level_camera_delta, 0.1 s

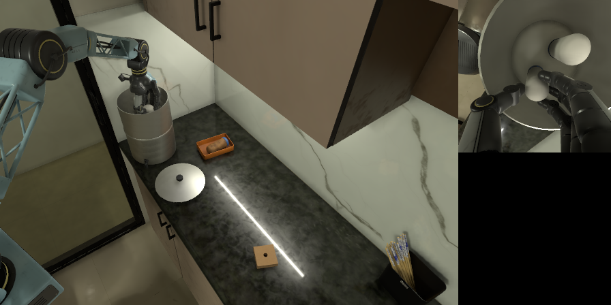R -355 841 1092, -1 100 0, 31 0 95, 42, tips 0 -29 175, 30 14 176, 0 36 178, -30 17 177. Camera 1141, 1 72 70, 100 -1 0

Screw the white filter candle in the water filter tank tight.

R502499502500533500485t500530488i500491497m500479495r500490497
